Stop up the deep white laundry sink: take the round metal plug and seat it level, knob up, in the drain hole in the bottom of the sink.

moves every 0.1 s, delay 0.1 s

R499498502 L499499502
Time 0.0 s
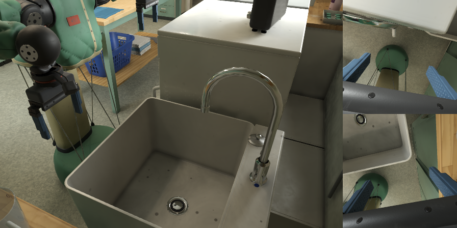C536 R430608387500600500459500409110e305538409 L475590538500600500459500409110e523541655

L499498501
Re508494499 L499496501e501500496
R499499501e508492498 L500493502e501496496
Re508489498 L500490502e501493496
Re508487498 L499487502e501491496
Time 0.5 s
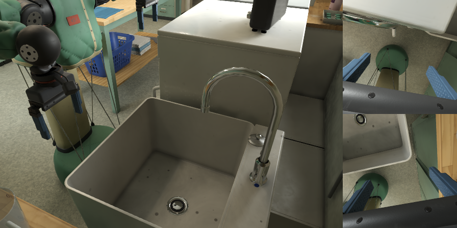C536 R430608387500600500459500409110e305537409 L475589538500600500459500409110e523540655

Re509486497 L499485502e501489495
Re509484497 L499483501e502487495
R498499502e510482497 L499481501e501485495
Re510482497 L499480502e501485496
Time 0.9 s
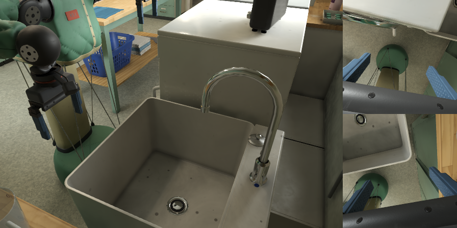C536 R430608387500600500459500409110e306531408 L475581538500600500459500409110e523531655

Re510482497 L500478502e501484496
Re511482496 L500478501e501483496
Re511481496 L499478501e501483496
Re512480497 L499478502e501483496
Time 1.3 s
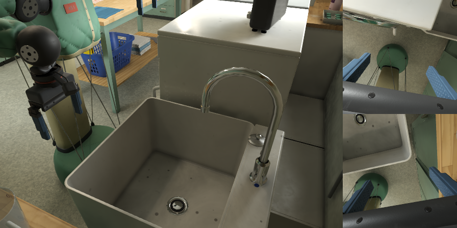C536 R430608387500600500459500409110e306527407 L475573538500600500459500409110e523525655

Re512480497 L499479502e501483496
Re512481497 L499481502e501484496
Re512481497 L499481502e501485495
R499497502e513481497 L500483502e502487495
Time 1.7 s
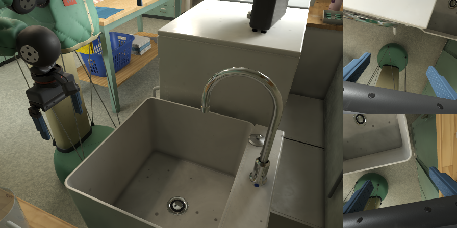C536 R430608387500600500459500409110e308520406 L475565538500600500459500409110e523516655

Re513480496 L500485501e502487495
R498497501e512483497 L499488501e502490495
Re511488498 L499491502e501494495
L499494502
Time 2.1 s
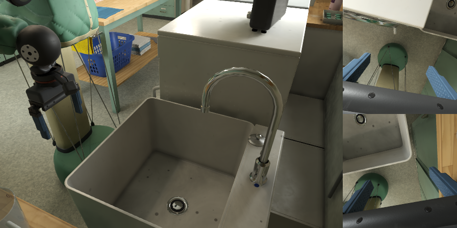C536 R430608387500600500459500409110e310513405 L475558538500600500459500409110e523509655

hold
hold
hold
hold
R497502502498499497500
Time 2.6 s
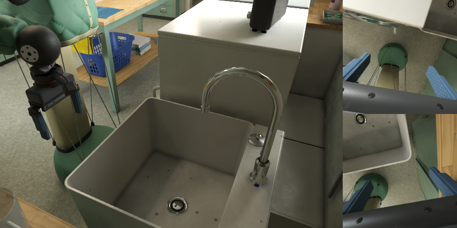C536 R430608387500600500459500409110e309513405 L475557538500600500459500409110e523509655

R496508502497498495500
R495513502496496493500
R495515503494495491500
R494514503495496492500e485523501
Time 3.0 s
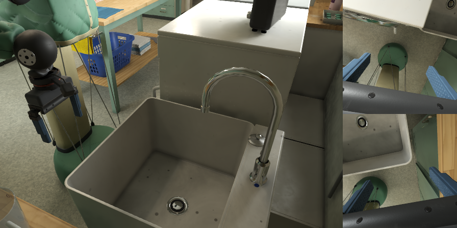C536 R429612387507600497462499408110e304521405 L475557538500600500459500409110e523509655

R496511504496497493500e493511501
R499510505496497494500e499500500
R502513507495496493497e501496500
R508517509494495491500e499510499
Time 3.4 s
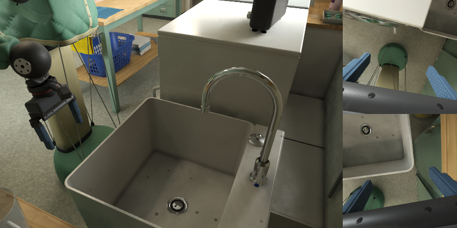C536 R429618388518598491467498406110e298528406 L475557538500600500459500409110e523508655

R512520511494494490495e495537498
R511516510496495493500e490567498
R509507507498498496500e489586502
R508503506499499498500
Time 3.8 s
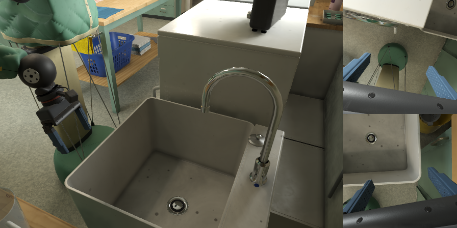C536 R435627392532594486474494404105e295543406 L475557538500600500459500409110e523508655

R509502507499499498500
R513503509499499498500e508579507
R518501510499499499496e518569505
R523501512500499500500e527564504
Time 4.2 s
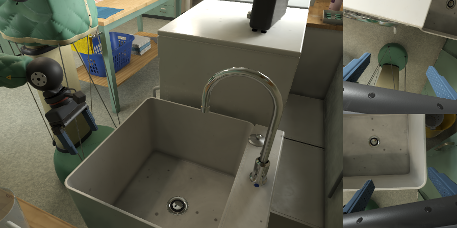C536 R439629394534593485475494403105e295564408 L475557538500600500459500409110e523508655

R526500512500499501493
R531502514
R536502516500499501496
R542502518501499501500
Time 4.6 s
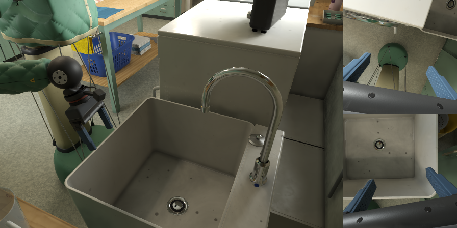C536 R451630400533593486476494403098e307587409 L475557538500600500459500409110e523509655

R547502521501499501496
R549502521500499501500
R550503522500499502496
R551503522501498502500
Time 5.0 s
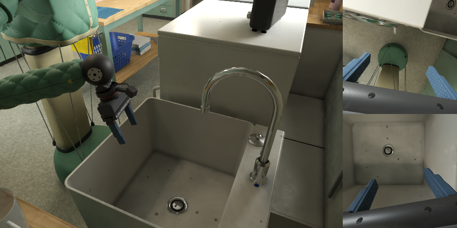C536 R471632408531594488478495403090e330605412 L475557538500600500459500409110e523508655

R549503521501498501496
R550503522501499501500
R551503522501499501496
R550502521500499502500
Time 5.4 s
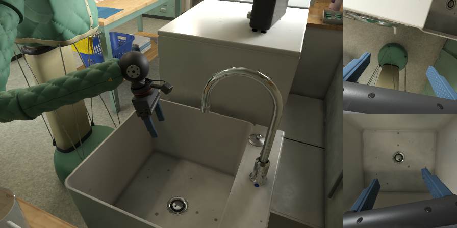C536 R494635417529595490481496402082e356615417 L475557538500600500459500409110e523508655

R550503521500499502496
R550503520501499501500
R552503518501498501496
R553502514501498501500
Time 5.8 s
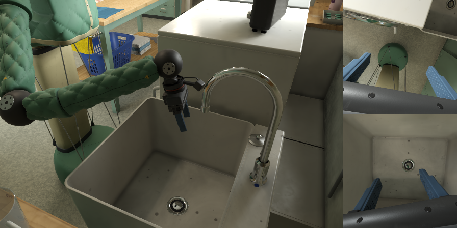C536 R516637426526596492482496402074e380618425 L475557538500600500459500409110e523508654

R552503511500499501497
R554503509500499502500
R554503506501498502500
R552502503501498501500
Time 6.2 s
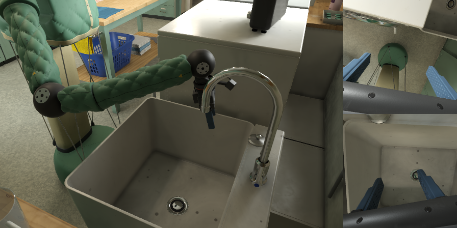C536 R540639432523597494485497401067e404615434 L475557538500600500459500409110e523508654

R547502500501499501495
R544501498501499501500
R541501497500499501500
R537502497500499501500
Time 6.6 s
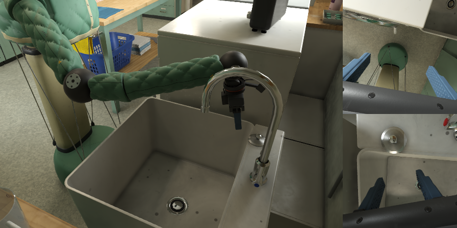C536 R562641432520598497488499401062e425607445 L475557538500600500459500409110e523508654

R533501496500499501500
R525501496
R518500498500499500497
R508499498500500500497
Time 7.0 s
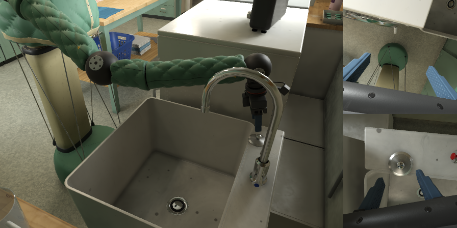C536 R578643431518598498489499401062e444594457 L476557539500600500459500409110e523508654

R501498499
hold
hold
R498498500
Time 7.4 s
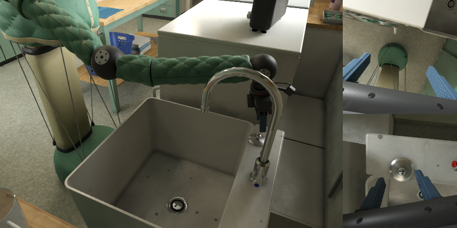C536 R580643431518598497489499401059e444594458 L475557539500600500459500409110e523508654

hold
hold
R499506500500500500496
R499515500501500500489
R499523500
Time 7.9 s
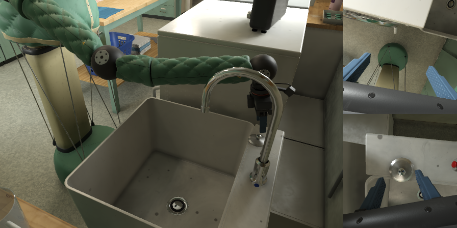C536 R580644430518598497489499401059e445594458 L475557539500600500459500409110e523508654

R499526500500500499489
R498523500
R498516500
hold
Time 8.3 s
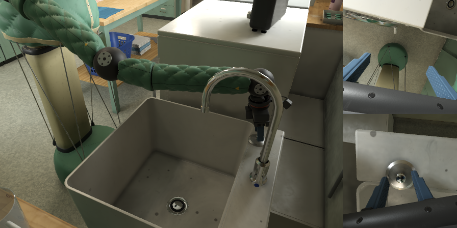C536 R580656430518598498489500401044e446597462 L475557538500600500459500409110e523508654

R498500502
R498498501
R498498501501500500460
R498497501501500500460
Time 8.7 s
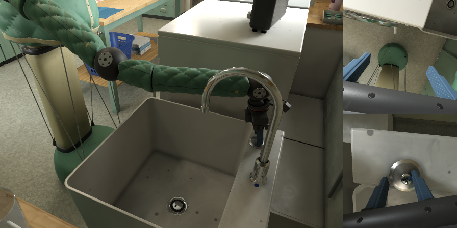C536 R580657430518598498489500401044e446597462 L475557539500600500459500409110e523508654

R498497501500500500460
R498498501500500500472
hold
hold
